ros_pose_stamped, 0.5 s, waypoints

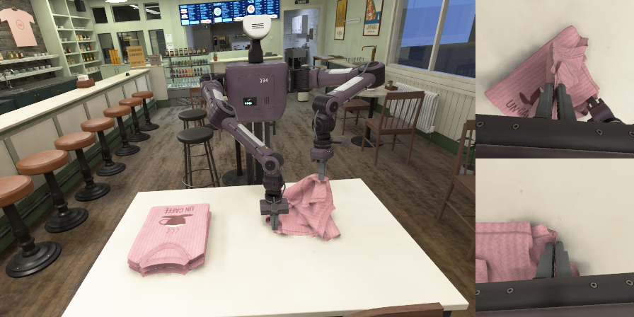R 511 57 15, 7 1 -100, 7 -100 -1, 2. L 446 252 212, 14 1 -99, 80 -59 11, 6. Base. Camera 1416 6 752, -90 -8 -42, -6 100 -7
right_pose: {position: {x: 0.5105, y: 0.0566, z: 0.0148}, orientation: {x: -0.999, y: -0.033, z: -0.035, w: 0.006}}
right_gripper: {position: 0.0024}
left_pose: {position: {x: 0.4459, y: 0.2522, z: 0.2117}, orientation: {x: 0.889, y: 0.452, z: 0.065, w: 0.026}}
left_gripper: {position: 0.0062}
base: {forward: 0.0000, left: 0.0000, turn_left: 0.000}

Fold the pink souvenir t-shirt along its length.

right_pose: {position: {x: 0.5101, y: 0.0531, z: 0.0223}, orientation: {x: -0.999, y: -0.014, z: -0.035, w: 0.002}}
right_gripper: {position: 0.0019}
left_pose: {position: {x: 0.4474, y: 0.2539, z: 0.2179}, orientation: {x: 0.884, y: 0.462, z: 0.068, w: 0.030}}
left_gripper: {position: 0.0043}
base: {forward: -0.0002, left: 0.0008, turn_left: 0.001}
